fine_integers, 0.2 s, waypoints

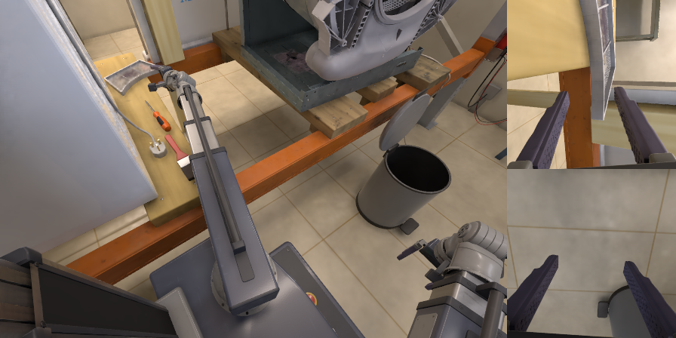R 468 -61 404, 0 0 -100, 5 100 0, 80. L 164 997 570, -15 94 -29, -6 29 96, 55. Camera 1 62 1094, 34 50 -80, 83 -56 0
46772,-6072,40358,751,31391,-48,8000,16380,99690,57046,2067,-24517,-18105,5495

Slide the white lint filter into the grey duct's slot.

46778,-6070,40331,752,31398,-35,8000,16296,100526,56982,2173,-24479,-18059,5495
